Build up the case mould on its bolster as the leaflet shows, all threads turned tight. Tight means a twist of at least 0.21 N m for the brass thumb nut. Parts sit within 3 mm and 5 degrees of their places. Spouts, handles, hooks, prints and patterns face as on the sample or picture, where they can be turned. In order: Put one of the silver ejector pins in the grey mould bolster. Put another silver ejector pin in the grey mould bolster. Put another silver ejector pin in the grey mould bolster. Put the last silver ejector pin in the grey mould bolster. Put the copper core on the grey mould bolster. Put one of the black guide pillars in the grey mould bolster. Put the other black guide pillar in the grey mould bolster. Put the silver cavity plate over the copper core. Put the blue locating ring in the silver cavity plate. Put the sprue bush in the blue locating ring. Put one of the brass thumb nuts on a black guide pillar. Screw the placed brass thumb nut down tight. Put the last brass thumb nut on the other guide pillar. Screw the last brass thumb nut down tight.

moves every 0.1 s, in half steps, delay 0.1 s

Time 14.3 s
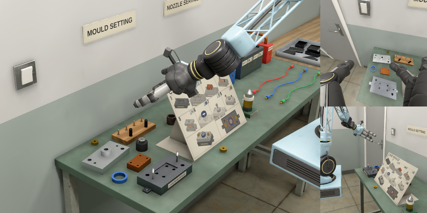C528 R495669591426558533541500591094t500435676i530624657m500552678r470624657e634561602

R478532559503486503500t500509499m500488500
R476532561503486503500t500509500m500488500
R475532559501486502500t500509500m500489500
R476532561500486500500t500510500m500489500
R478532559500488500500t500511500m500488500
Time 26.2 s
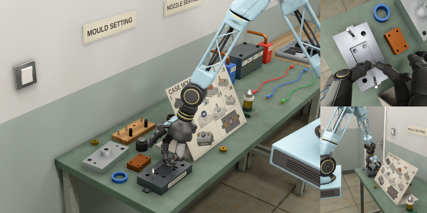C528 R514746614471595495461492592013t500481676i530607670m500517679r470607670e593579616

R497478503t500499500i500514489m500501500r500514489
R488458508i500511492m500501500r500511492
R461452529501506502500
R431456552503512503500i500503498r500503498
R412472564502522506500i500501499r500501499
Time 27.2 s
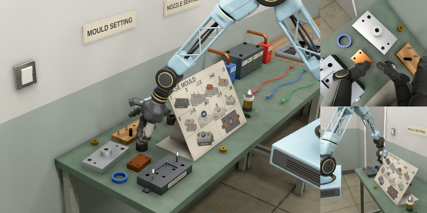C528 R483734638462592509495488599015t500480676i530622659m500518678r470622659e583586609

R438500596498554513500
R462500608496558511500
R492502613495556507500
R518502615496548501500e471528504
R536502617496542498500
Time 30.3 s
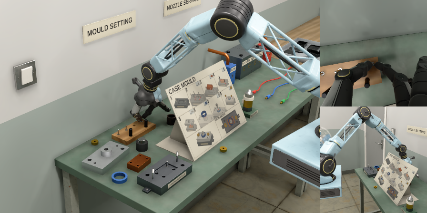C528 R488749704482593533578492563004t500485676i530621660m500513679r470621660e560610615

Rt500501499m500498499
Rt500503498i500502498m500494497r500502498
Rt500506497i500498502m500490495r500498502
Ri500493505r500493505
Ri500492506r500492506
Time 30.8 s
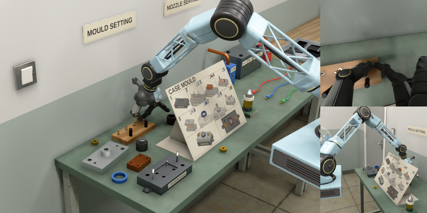C528 R488749704482593533578492563001t500486676i530618663m500511678r470618663e560610615

Ri500492506r500492506
Ri500492505r500492505
Ri500492505r500492505
R500498500i500493504r500493504
R500486500i500492504r500492504
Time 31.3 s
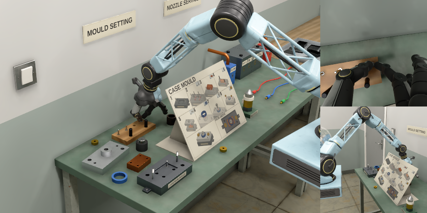C528 R488749704482593533578492563001t500486676i530606671m500511678r470606671e560610615

R500470500
R502462496500490497500i500494503r500494503
R499458487498478494500i500494503r500494503
R490446458495466494500
R482438425493454492500
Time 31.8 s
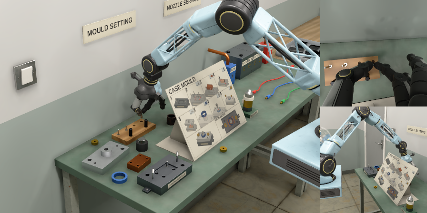C528 R487738700480594529567491574001t500486676i530596676m500511678r470596676e567602616

R478440399495450494500
R475450389495450494500
R475462384495448497500
R479470378494446500500
R486480377494444500500
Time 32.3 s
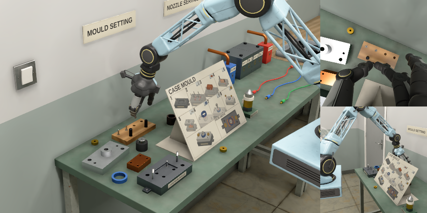C528 R481726669473595514524492597001t500486676i530595676m500511678r470595676e580589614

R487488376496442501500
R500500375498438504500
R519508379498436507500
R547516390498438510500
R567522404499446511500
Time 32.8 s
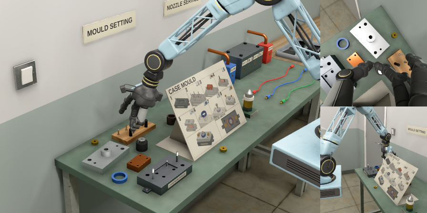C528 R484726636466594496468492594001t500486676i530595676m500511678r470595676e590582619

R586528417498466507500
R599532424
R604534430
R604536436
R588538449
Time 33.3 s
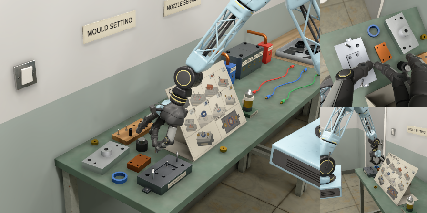C528 R510734615464593490454491588001t500486676i530595676m500511678r470595676e602575621

R569540461
R543536476
R522530489
R509518498
R502506499
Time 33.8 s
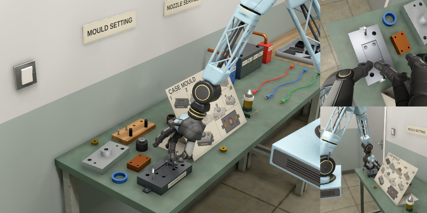C528 R520742610464593490454492589001t500486676i530595676m500511678r470595676e600576624

hold
hold
hold
R502502499
R500506497
R500510497
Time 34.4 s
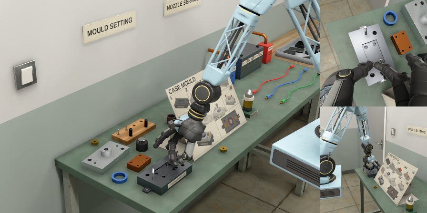C528 R520743609464593490454492588001t500486676i530595676m500511678r470595676e600576624

R500510500501500502500
R501508502
R500508500
R500506500
hold
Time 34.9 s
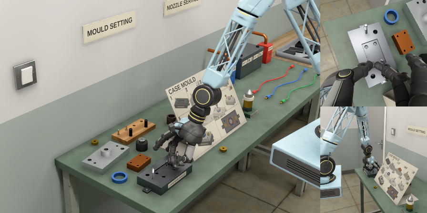C528 R520745609464593490454491588001t500486676i530595676m500511678r470595676e598578625

hold
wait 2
Rt500503499m500495498
R500502500t500501500m500499500
Rt500499500m500501500
hold
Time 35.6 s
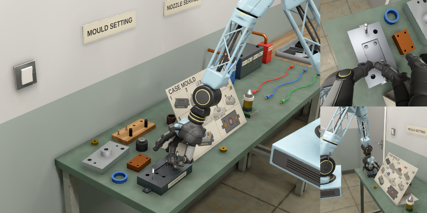C528 R520745609464593490454491588003t500486676i530595676m500512679r470595676e598578625

Rt500498500m500500499
Rt500498500m500501499
Rt500494500m500504499
Rt500493500m500505500
Rt500493500m500503500
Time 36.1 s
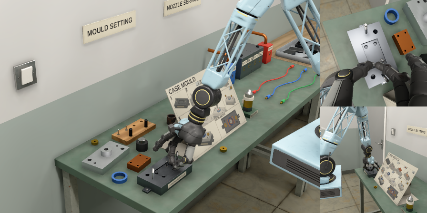C528 R520745609464593490454491588008t500484675i530595676m500515678r470595676e597578626

hold
R500496500t500494501i500508496m500501500r500508496
R498476501i500517491r500517491
R488456505499502498500t500499500i500517490r500517490
R456452517494518500500t500502500i500516489m500501500r500516489
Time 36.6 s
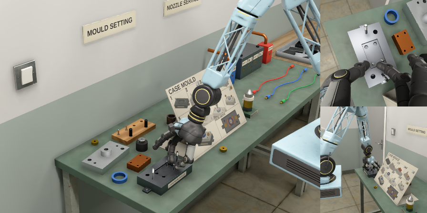C528 R520742609464593490454491589018t500476676i530607671m500518678r470607671e601575623

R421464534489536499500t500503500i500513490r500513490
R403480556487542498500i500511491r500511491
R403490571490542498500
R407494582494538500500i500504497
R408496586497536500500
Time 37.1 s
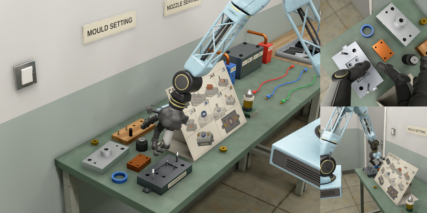C528 R498735623463593494485501599016t500479676i530623658m500519678r470623658e592580616

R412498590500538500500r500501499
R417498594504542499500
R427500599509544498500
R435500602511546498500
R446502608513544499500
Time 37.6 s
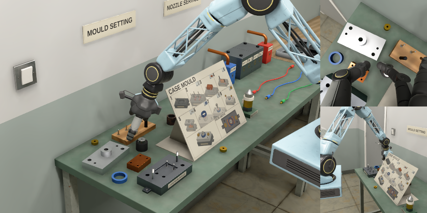C528 R476735649466594509523499597016t500479676i530625657m500519678r470624657e574593604

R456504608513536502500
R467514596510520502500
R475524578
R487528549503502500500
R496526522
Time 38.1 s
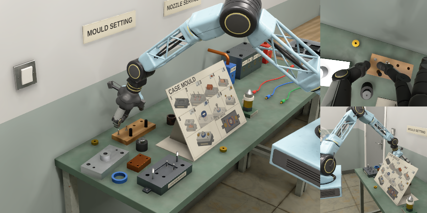C528 R465739673470593523543492590016t500479676i530625657m500519678r470624657e563606606

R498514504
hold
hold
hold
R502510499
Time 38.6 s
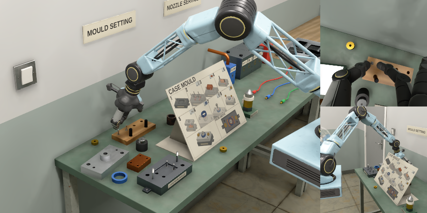C528 R465741675470592523544492590016t500479676i530625657m500519678r470624657e562607606

R502522499
R500528500498500501500
R501526502
R503520503
R500516500
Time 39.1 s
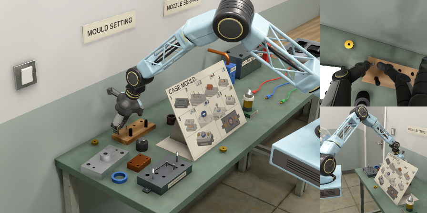C528 R465747675469592523544493590016t500479676i530625657m500519678r470624657e560610608

R499510498
hold
hold
hold
Rt500502500m500499500
Rt500505500m500495500
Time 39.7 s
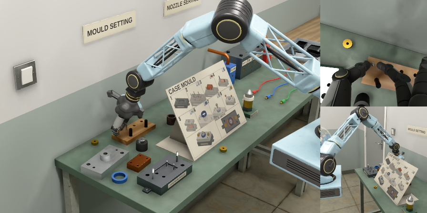C528 R465749675469592523544493590016t500479676i530625657m500519678r470624657e560610609

Rt500505500
Rt500505500m500495500
Rt500505500m500495500
Rt500505500m500495500
Rt500502500m500498500
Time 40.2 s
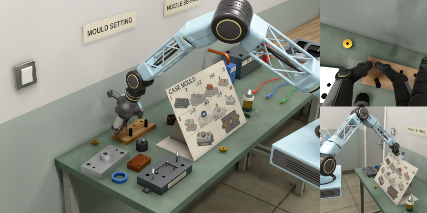C528 R465749675469592523544493590003t500486676i530625657m500512678r470624657e560610609

Rt500502499i500499501m500496498r500499501
Rt500505497i500495504m500491495r500495505
Ri500491508m500491496r500493506
Rt500506498m500491497r500493506
Rt500506498i500492506r500492506
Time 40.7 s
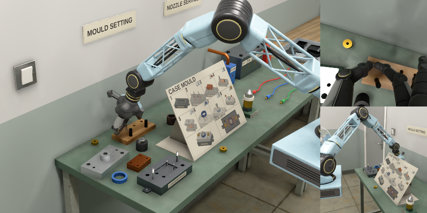C528 R465749675469592523544493590001t500486676i530617663m500511678r470618662e560610609

Ri500492506r500492506
Ri500492506r500492506
Ri500492505r500492505
R500498500i500497502r500492505
R500486500i500499501r500493504
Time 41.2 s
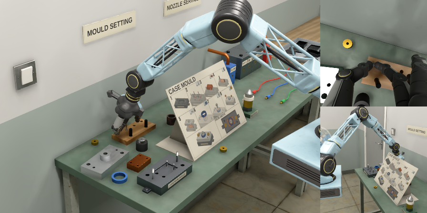C528 R465749675469592523544493590001t500487676i530606671m500511678r470606671e560610609

R502470499500498500500i500498501r500493504
R508460491500492500500i500499500
R514458477502484499500
R532462445500478497500i500506496r500497501
R548472413499474498500
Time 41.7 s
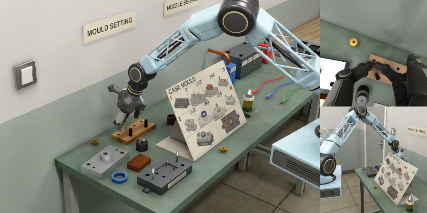C528 R468740669468593520534492594001t500487676i530601675m500511678r470599675e567601608

R560484392499474498500
R561494388499474498500r500497501
R563500387499474498500
R563500387499474498500
R563500387499472498500
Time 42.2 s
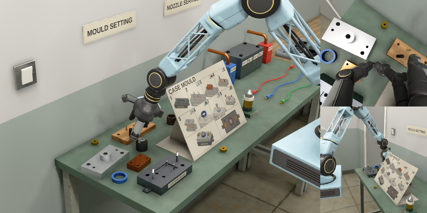C528 R485737638464593511510492599001t500487676i530603673m500511678r470595676e582586603

R563500387499472498500
R563500389500474500500
R560502392500476500500
R550510406500476500500
R539518426498480501500
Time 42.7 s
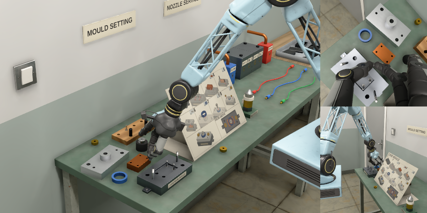C528 R501738609462592503485491599001t500487676i530603673m500511678r470595676e593579599

R526522454498486501500
R514522477499492498500
R505514490
hold
hold
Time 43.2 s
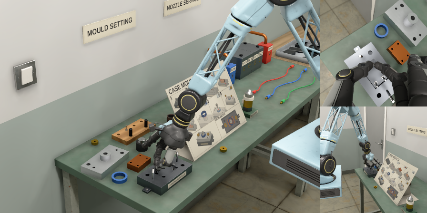C528 R505742602461592499479492597001t500487676i530603673m500511678r470595676e592579601

hold
hold
R500502503
R500506503497500500500
R498510501
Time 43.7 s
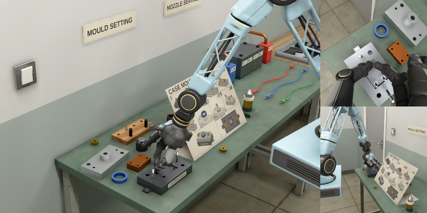C528 R505743602462592499479493597001t500487676i530603673m500511678r470595676e591580602

R500510503
R500510500
R500510500
R500508500
hold
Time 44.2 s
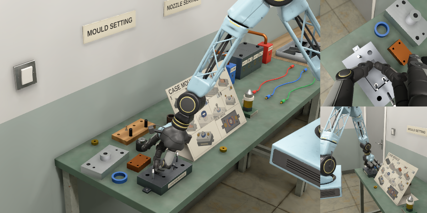C528 R505746602462592498479493597001t500487676i530603673m500511678r470595676e589581604

hold
hold
Rt500503499i500502499m500495498
R500502500t500500501i500501500m500499500
Rt500499500m500501500
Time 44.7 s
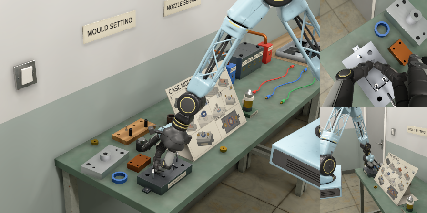C528 R505746602462592498479493597002t500486676i530604673m500512678r470595676e589581604

hold
Rt500499499i500499501m500501499
Ri500500501m500501500r500502499
Rt500495500i500502499m500505500r500504498
Rt500496500i500502499m500504500
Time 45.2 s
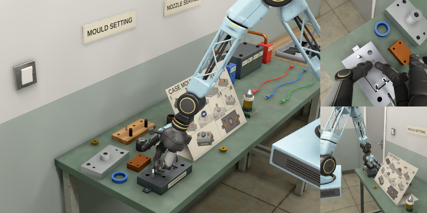C528 R505746602462592498479493597007t500484676i530602674m500514678r470597675e589581604

Ri500509494r500512494
Ri500512491r500513493
R501496502t500498500i500512492m500501500r500514492
R498476504498506501500t500497500i500508494m500502500r500513491
R492456512495512504500i500513489m500501500r500511491
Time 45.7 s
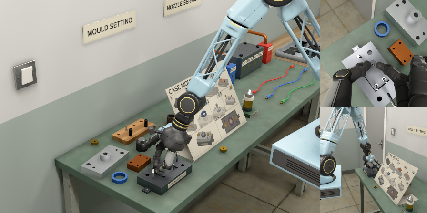C528 R504744603461592498480494598014t500480676i530612668m500518678r470614665e590580604

R472454541491522508500t500499500i500511491r500509493
R447462573488532511500r500506495
R433478596488534508500i500508494r500504497
R429488602491532502500i500508493
R435494605495534497500i500505496r500501499
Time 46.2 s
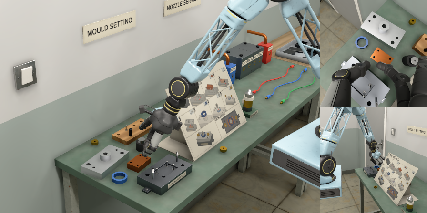C528 R490735622456590501507502600016t500479676i530622659m500518678r470625657e590581611

R439494604496536493500
R449494606502536487500e446540457
R457496612505536482500
R467496617508536482500
R472498620510534481500
